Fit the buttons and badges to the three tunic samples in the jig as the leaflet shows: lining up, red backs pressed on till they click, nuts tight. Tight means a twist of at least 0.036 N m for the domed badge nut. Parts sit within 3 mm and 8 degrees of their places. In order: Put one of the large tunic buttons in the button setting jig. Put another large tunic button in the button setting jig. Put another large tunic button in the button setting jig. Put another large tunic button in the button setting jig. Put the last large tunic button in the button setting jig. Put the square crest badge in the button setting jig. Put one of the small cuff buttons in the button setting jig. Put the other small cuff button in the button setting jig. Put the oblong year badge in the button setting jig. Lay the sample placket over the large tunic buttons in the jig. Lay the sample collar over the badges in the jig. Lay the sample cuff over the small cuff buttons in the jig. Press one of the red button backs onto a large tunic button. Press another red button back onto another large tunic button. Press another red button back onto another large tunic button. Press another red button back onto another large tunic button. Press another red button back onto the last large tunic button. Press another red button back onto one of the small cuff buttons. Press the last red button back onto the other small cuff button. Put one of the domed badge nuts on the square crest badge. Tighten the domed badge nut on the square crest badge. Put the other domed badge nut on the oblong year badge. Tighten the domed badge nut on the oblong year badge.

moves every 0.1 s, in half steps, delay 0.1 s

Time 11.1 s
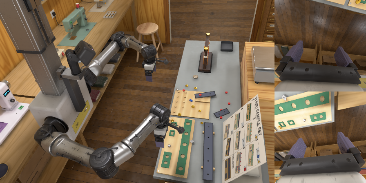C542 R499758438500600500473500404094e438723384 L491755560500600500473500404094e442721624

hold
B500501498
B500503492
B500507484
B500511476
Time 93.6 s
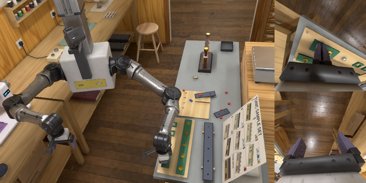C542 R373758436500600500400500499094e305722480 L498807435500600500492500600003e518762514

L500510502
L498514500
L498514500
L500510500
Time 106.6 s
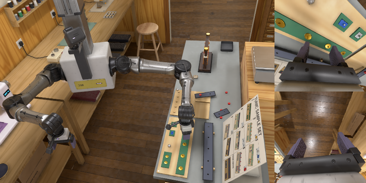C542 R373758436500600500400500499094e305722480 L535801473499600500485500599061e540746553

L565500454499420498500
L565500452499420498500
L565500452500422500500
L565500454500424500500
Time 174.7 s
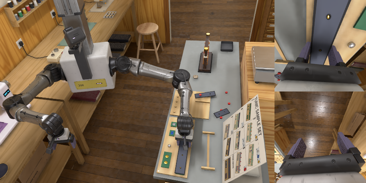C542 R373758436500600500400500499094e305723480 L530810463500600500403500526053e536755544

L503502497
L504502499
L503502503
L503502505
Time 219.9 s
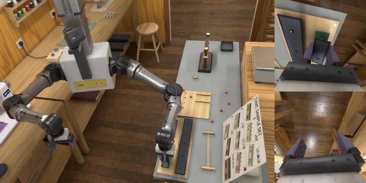C542 R373758436500600500400500499094e305723480 L502803436500600500404500527039e521757516

L500514500
L500510500
L500508500
hold
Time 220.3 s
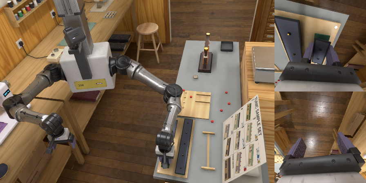C542 R373758436500600500400500499094e305723480 L501806436500600500404500527039e521758516

hold
hold
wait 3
L500500500499498496500
L498500500498498493500
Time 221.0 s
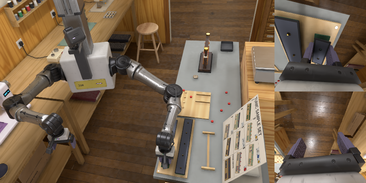C542 R373758436500600500400500499094e305723480 L502807436500600500404500527039e521759516

L498502500
L500504500500500498500
L500508500
L500508500
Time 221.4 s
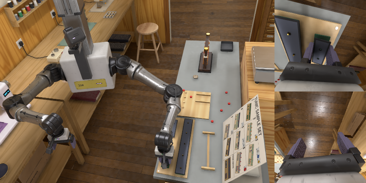C542 R373758436500600500400500499094e305723480 L501807436503600499403503526039e521759516

L500510500
L500510500
L500510500
L500508500
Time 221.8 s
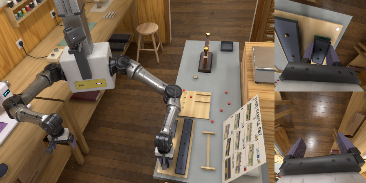C542 R373758436500600500400500499094e305723480 L501809436503600499403503526039e520760516

L500506500
L500504500
hold
L500502500
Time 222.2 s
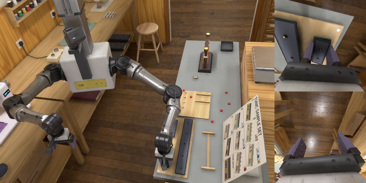C542 R373758436500600500400500499094e305723480 L501811436503600499403503526039e520760516

hold
hold
L500502500500500500510
L500502500500500500506
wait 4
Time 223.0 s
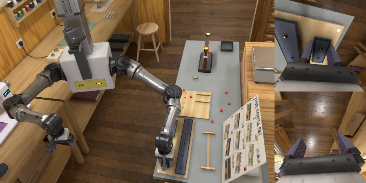C542 R373758436500600500400500499094e305723480 L502811436503600499403503526045e520760516

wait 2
L498488500
L498474501500500500478e506482501
L501456502
L508450508500498500500
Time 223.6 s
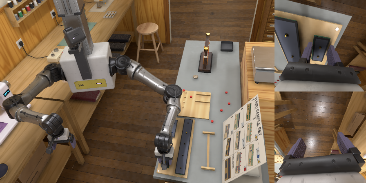C542 R373758436500600500400500499094e305723480 L501808436503600499404503526045e520758515

L525466523500494500500
L544488540500492500500
L562500557500488500500
L578500569500486502500
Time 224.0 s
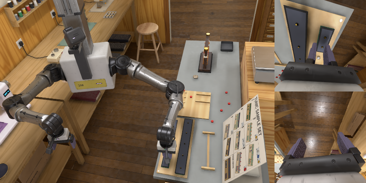C542 R373758436500600500400500499094e305723480 L506801441503600499403503522022e525755521

L585500572500484502500
L587500573500484502500
L585500574501484502500
L585500574502484500500
